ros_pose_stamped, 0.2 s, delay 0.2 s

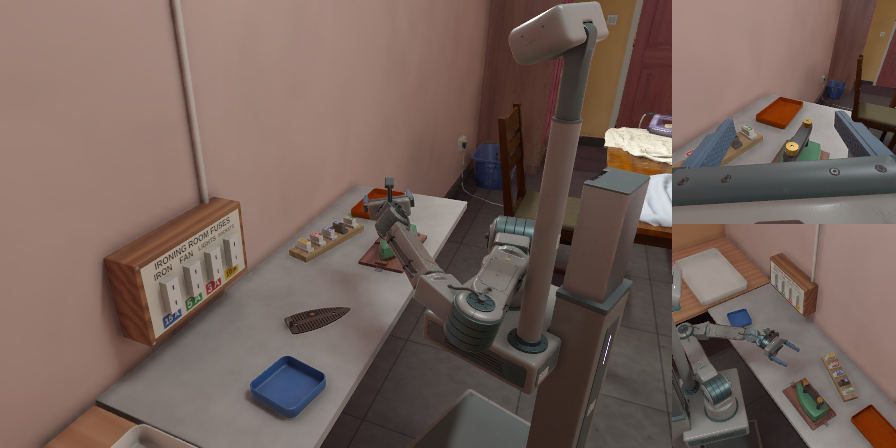R 424 69 254, 69 -72 -7, -71 -69 14, 110. Base. Camera -441 1109 816, 65 -62 -43, -70 -71 -2
pose: {position: {x: 0.4244, y: 0.0690, z: 0.2537}, orientation: {x: 0.692, y: -0.242, z: 0.605, w: 0.311}}
gripper: {position: 0.1100}
base: {forward: 0.0000, left: 0.0000, turn_left: 0.000}

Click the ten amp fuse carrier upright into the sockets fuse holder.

pose: {position: {x: 0.4245, y: 0.0694, z: 0.2537}, orientation: {x: 0.692, y: -0.242, z: 0.605, w: 0.311}}
base: {forward: 0.0245, left: 0.0012, turn_left: 0.108}
